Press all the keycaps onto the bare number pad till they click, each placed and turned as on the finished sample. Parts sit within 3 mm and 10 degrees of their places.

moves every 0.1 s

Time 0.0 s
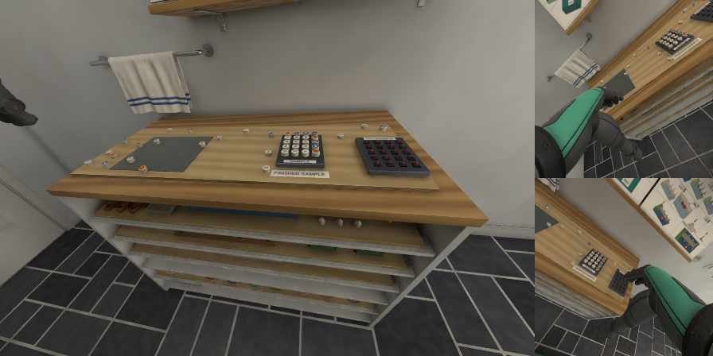C539 R531485290500600500520500598096t515488623i521606624m504606625r487607622l472604602e592483236 L422511289500600500482500402096t515512623i521394624m504394625r487393622l472396602e371526234 E512512

hold
R500497499 L500497499
R500491497e499496502 L500492498e500493499
R499484496501500500500e498490502 L500485497501500500500e499485496
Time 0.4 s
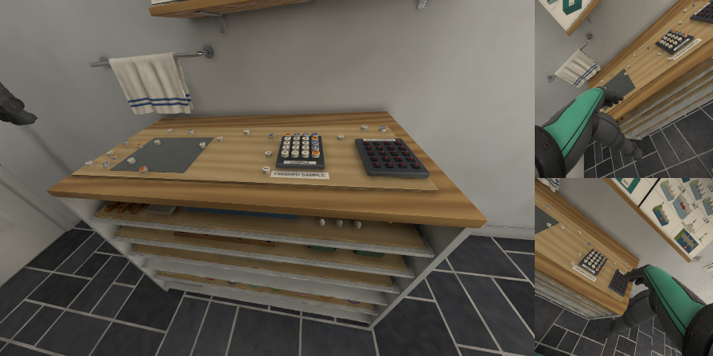C539 R531484290500600500520500598096t515488623i521606624m504606625r487607622l472604602e592483236 L422511289500600500482500402096t515512623i521394624m504394625r487393622l472396602e372526235 E512512

R499478496e498483500 L499478497e498477492
R499474497501500500500e497480499 L499474497501500500500e499473493
R500472498e496478498 L500472498e499471494
R500475499e497478497 L500475499e499472493
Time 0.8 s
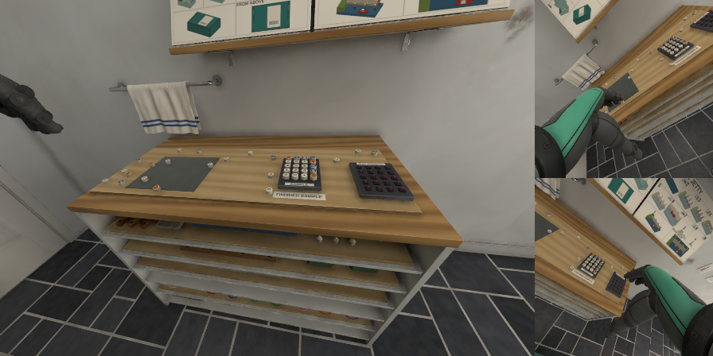C535 R532486295500600501520499598096t515488623i521606624m504606625r487607622l472604602e592489242 L423513295500600501481501402096t515512623i521394624m504394625r487393622l472396602e372530240 E512512

R500478500e498478495 L500478500e498473492
R500480500e499478495 L500480500e498474490
R500479500e499478494 L500479500e498474491
R501480500e500478494 L500479499501500500500e498474491
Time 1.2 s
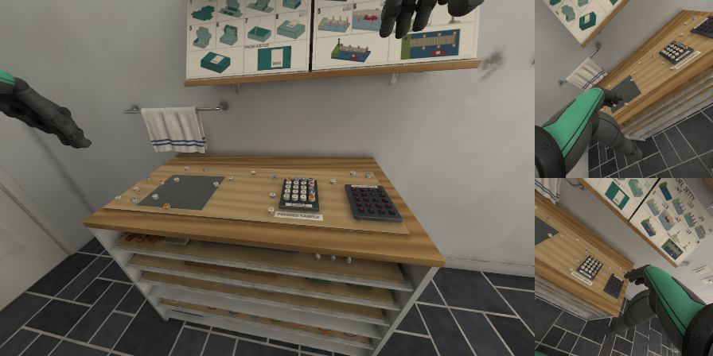C531 R534491301500600501521499598096t515488623i521606624m504606625r487607622l472604602e592494246 L424518302500600501481501402096t515512623i521394624m504394625r487393622l472396602e373532244 E512512

R501479500e499478494 L500479500e498474492
R500480500e499479495 L500479500e498474492
R500480500e499479495 L500480500e499474492
R500480501e499479495 L500480500e499474493
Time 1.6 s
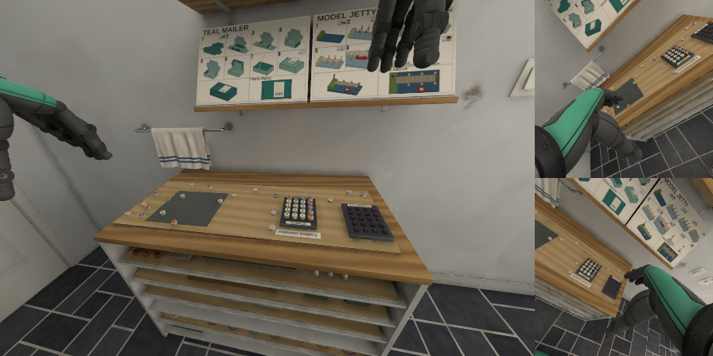C528 R535495307500600501521499598096t515488623i521606624m504606625r487607622l472604602e593497250 L426522308500600502480502402096t515512623i521394624m504394625r487393622l472396602e374534247 E512512

R500481501e499479494 L500481500e499474493
R500481501e498479495 L500480500e499473493
R501480501e498478495 L500479500e499472493
R501478501e498477495 L500478501500500500500e499471494
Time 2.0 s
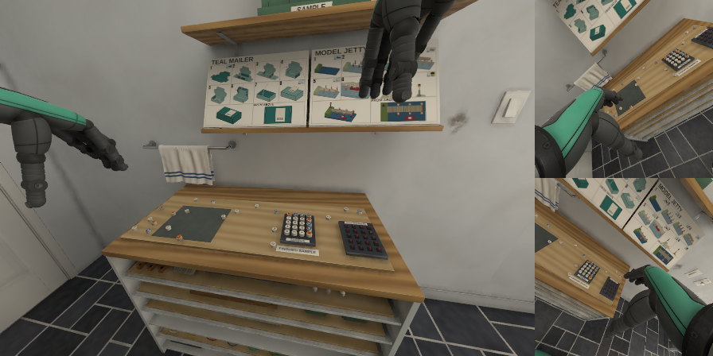C525 R536499312500600501521499598096t515488623i521606624m504606625r487607622l472604602e593499252 L427526313500600501480501402096t515512623i521394624m504394625r487393622l472396602e374534249 E512512

R500478501e497477495 L500478501e499470495
R500479501e497477495 L500479501499499500500e499471494
R500481502e498478495 L500480501e499471493
R501486502499500500500e499481496 L500485501e498474492
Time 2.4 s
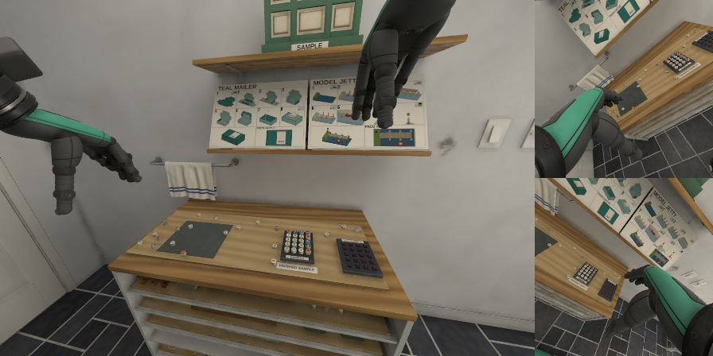C522 R538504320500600500521499598096t515488623i521606624m504606625r487607622l472604602e593505257 L429530321500600500481500402096t515512623i521394624m504394625r487393622l472396602e375537254 E512512

R501492502e498488497 L500490501500500501500e498482493
Re499497500 L500497501e499491497
Le500498499
R500499501
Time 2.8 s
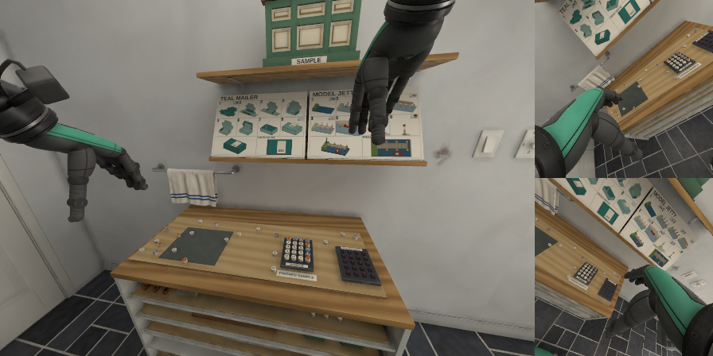C521 R539507322500600500521500598096t515488623i521606624m504606625r487607622l472604602e594506259 L429534323500600500480500402096t515512623i521394624m504394625r487393622l472396602e375537254 E512512

hold
hold
hold
L500499500m500501500
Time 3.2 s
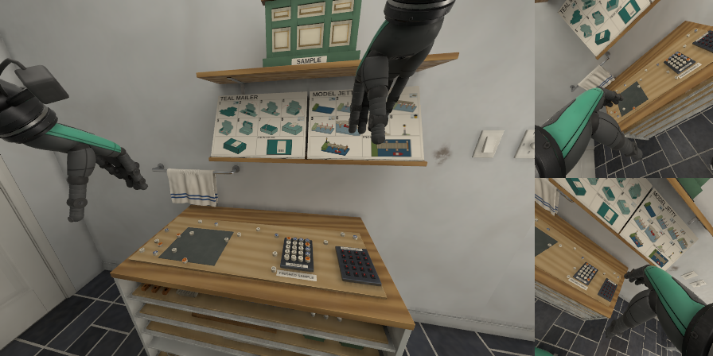C521 R539507322500600500521500598096t515488623i521606624m504606625r487607622l472604602e594506259 L429533323500600500480500402096t515512623i521394624m504394625r487393622l472396602e375536254 E512512

Li498500500m500515500r500508501l500501501
Li496500500m500547485r500538496l502520507
Li495500500m501555465r502563471l505552498
Lm502541453r502553450l507562471
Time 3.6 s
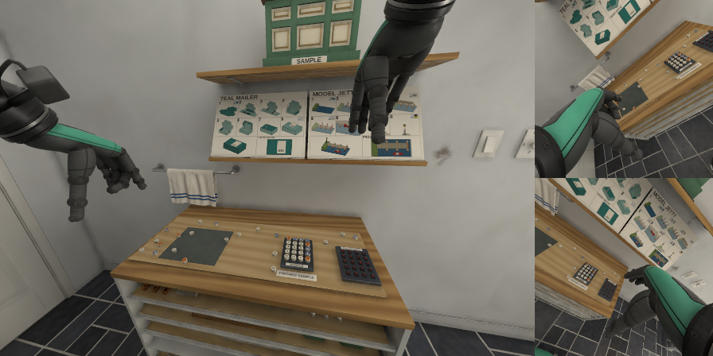C521 R539507322500600500521500598096t515488623i521606624m504606625r487607622l472604602e594506259 L429534323500600500480500402076t515512623i517395624m505447601r488447606l475435607e375536254 E512512

Li498500500m502517464r502526452l505541452
Lm501505483r501505473l502514462
Lm501502495l500500483
hold
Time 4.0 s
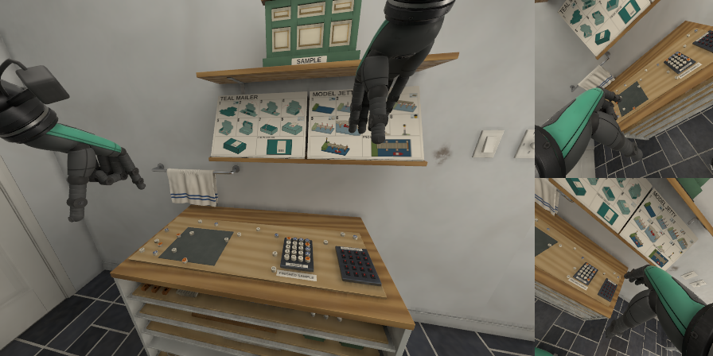C521 R539507322500600500521500598096t515488623i521606624m504606625r487607622l472604602e594506259 L429534323500600500480500402072t515512623i515395624m506457575r490460567l478462562e375536254 E512512

L499500500m500500499r500500499l500499498
L493506502500497500500r500499499l501499499
L481518506500493500500l501500499
L469532510500488500500
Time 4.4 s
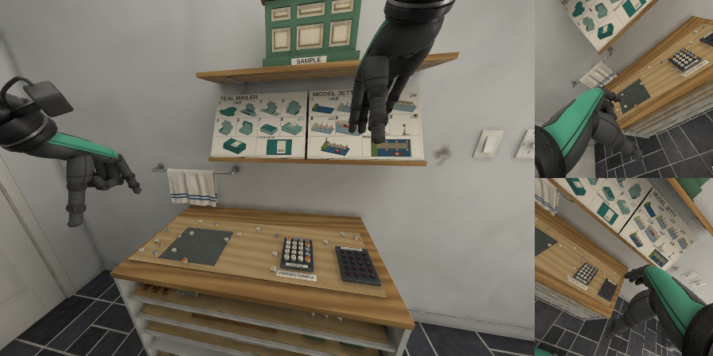C521 R539507322500600500521500598096t515488623i521606624m504606625r487607622l472604602e594506259 L424538325500600500487500401072t515512623i515394624m506456574r490460566l479461560e374539253 E512512

L460546511500485501500l500500499e496536480
L458557509500483501500e498546478
L462565506500483501500e502552476
L472568502500484501500e508555478
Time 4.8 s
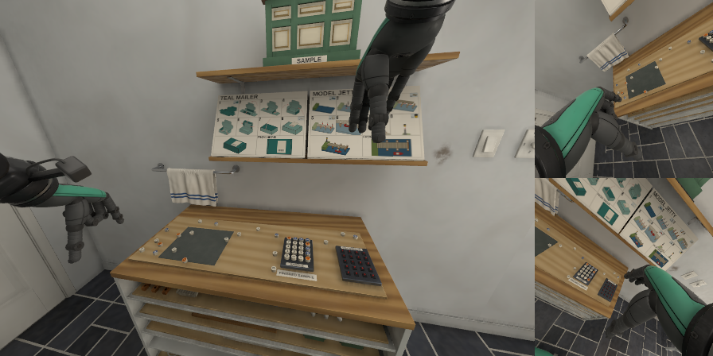C521 R539507322500600500521500598096t515488623i521606624m504606625r487607622l472604602e594506258 L409562328499600499509499400072t515512623i515394624m506456574r490460566l479461560e374556244 E512512

L483567499500487501500e513554480
L495561498501490500500e516550483
R501500500 L504550498501493499500e517541486
L508537498501496499500e515532491
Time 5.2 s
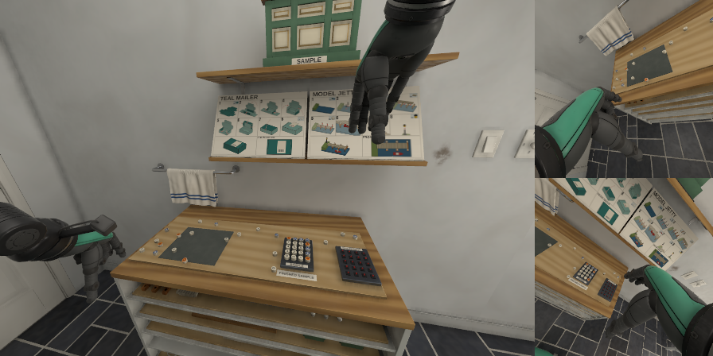C521 R539507322500600500521500598096t515488623i521606624m504606625r487607622l472604602e594506259 L407585328500600499522499403072t515512623i515394624m506456574r490460566l479461560e380575237 E512512

L507521499e511520495
L504510499500499500500e505510498
hold
hold
L500500500
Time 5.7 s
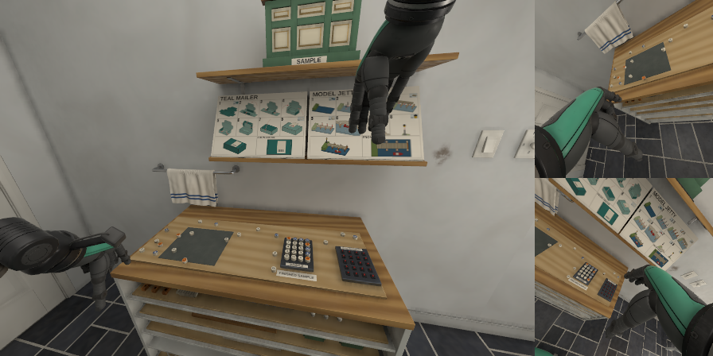C521 R539507322500600500521500598096t515488623i521606624m504606625r487607622l472604602e594506259 L409589328500600500524500403072t515512623i515394624m506456574r490460566l479461559e382581236 E512512

hold
B500500499
B502503493
B506507483
B511512470
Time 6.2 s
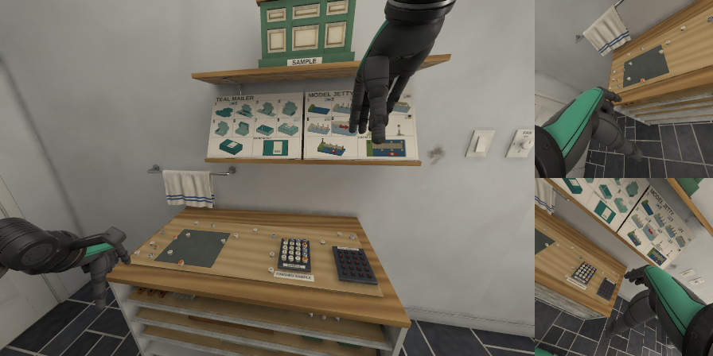C521 R539507322500600500522500598096t515488623i521606624m504606625r487607622l472604602e594506260 L409589328500600500524500403072t515512623i515394624m506456574r490460566l479461559e382581235 E512512

L499501502500500500500 B515515459
B519519448
B522523439
B525526431
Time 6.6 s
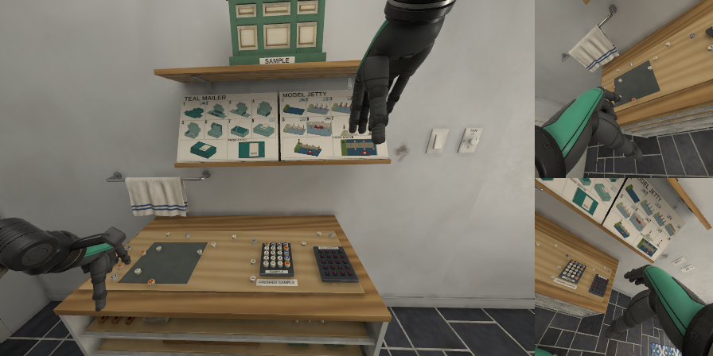C521 R539507322500600500522500598096t515488623i521606624m504606625r487607622l472604602e594506260 L409589328500600500524500403072t515512623i515394624m506456574r490460566l479461559e383581232 E512512

B527527425
B529529420
B531530416
B532531414
